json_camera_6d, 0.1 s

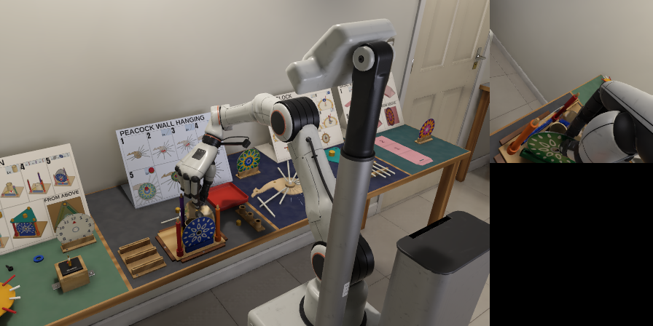R -152 131 1385, -8 91 41, -56 30 -77, 0, tips 22 57 176, 24 75 178, 9 64 89, -15 61 79, -31 60 72. Base. Camera 923, 2 -88 -48
{"arm": {"position": [-0.152, 0.131, 1.385], "rotation": [0.827, 0.289, -0.483, -0.557, 0.305, -0.772], "gripper": 0.000, "thumb": [0.022, 0.057, 0.176], "index": [0.024, 0.075, 0.178], "middle": [0.009, 0.064, 0.089], "ring": [-0.015, 0.061, 0.079], "little": [-0.031, 0.060, 0.072]}, "base": [0.000, 0.000, 0.000]}

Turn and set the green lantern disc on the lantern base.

{"arm": {"position": [-0.152, 0.140, 1.390], "rotation": [0.827, 0.289, -0.482, -0.557, 0.306, -0.772], "gripper": 0.000, "thumb": [0.024, 0.065, 0.174], "index": [0.025, 0.066, 0.175], "middle": [0.009, 0.064, 0.089], "ring": [-0.014, 0.060, 0.079], "little": [-0.030, 0.059, 0.073]}, "base": [0.000, 0.000, 0.000]}
